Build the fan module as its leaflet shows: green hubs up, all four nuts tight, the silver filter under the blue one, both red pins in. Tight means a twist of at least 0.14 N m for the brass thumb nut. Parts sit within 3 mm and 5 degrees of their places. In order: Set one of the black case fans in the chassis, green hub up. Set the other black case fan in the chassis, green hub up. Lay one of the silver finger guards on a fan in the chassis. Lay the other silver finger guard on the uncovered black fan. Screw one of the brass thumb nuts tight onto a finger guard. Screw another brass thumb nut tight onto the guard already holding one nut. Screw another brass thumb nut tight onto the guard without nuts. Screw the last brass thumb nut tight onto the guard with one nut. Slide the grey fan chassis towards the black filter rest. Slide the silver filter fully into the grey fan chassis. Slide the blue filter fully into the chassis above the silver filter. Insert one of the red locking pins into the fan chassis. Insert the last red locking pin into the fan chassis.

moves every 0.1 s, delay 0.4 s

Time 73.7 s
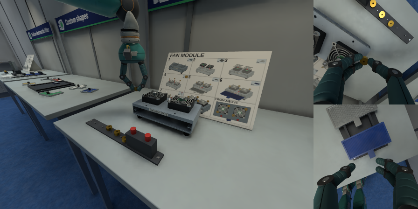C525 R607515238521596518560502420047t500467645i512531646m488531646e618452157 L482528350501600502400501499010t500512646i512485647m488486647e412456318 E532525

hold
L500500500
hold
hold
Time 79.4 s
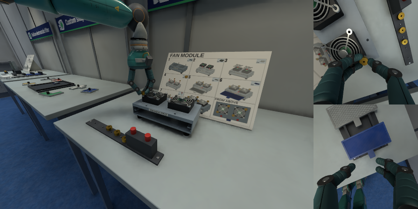C525 R607515238521596518560502420047t500467645i512531646m488531646e618452157 L485533352500600500412500453009t500512645i512485646m488486646e418464321 E532525

L499501499500488500500t500502500i500499500m500499500
L500501499500477500500t500503500i500497500m500498500
L500501499500462500500t500504500i500496500m500497500
L501500499500451500500t500508500i500493500m500494500
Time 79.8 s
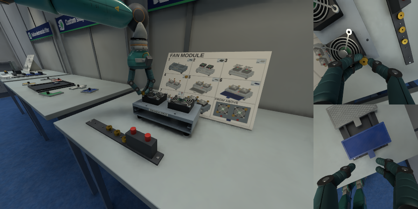C525 R607515238521596518560502420047t500467645i512531646m488531646e618452157 L485533352501600500412500452011t500513646i512484647m488485646e418464321 E532525

L501499500500446500500i500494500m500494500e504496501
L502498501500445499500i500496500m500497500
L502498501500445499500i500501500m500501500
L502499500500446499500m500501500
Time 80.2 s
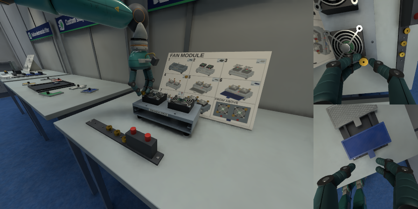C525 R607515238521596518560502420047t500467645i512531646m488531646e618452157 L485534351500600500448500414020t500518646i512480647m488481647e418464321 E532525

L501500500500446500500m500501500
L501500501500445500500
L500500501500445499500e501496500
L500500501500446499500
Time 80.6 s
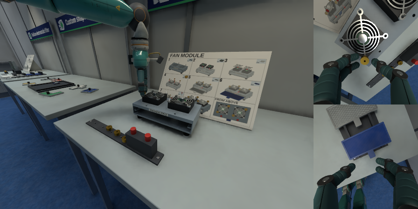C525 R607515238521596518560502420047t500467645i512531646m488531646e618452157 L486533352500600500518500402027t500522646i512477647m488479647e419463321 E532525

L500500501500445499500
L500501501500445500500
L499500501500445500500
L500500500500446499500
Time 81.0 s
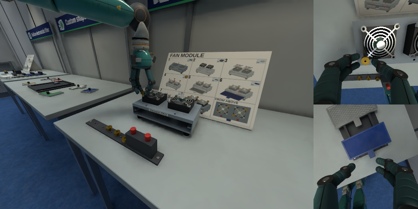C525 R607515238521596518560502420047t500467645i512531646m488531646e618452157 L486533352500600500584500446026t500522646i512479647m488479647e419463322 E532525

L500500500500446499500e500496500
L500500500500445500500
L500500500500445500500
L500500500500445500500
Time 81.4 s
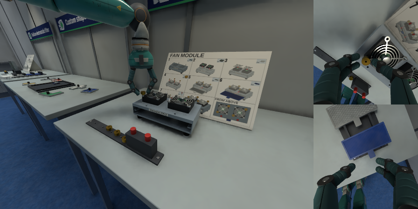C525 R607515238521596518560502420047t500467645i512531646m488531646e618452157 L486533352500600500597500526026t500522646i512479647m488479647e419462322 E532525

L499500500500445499500
L500500500500446499500e500496499
L500500500500446500500
L501500500500445500500
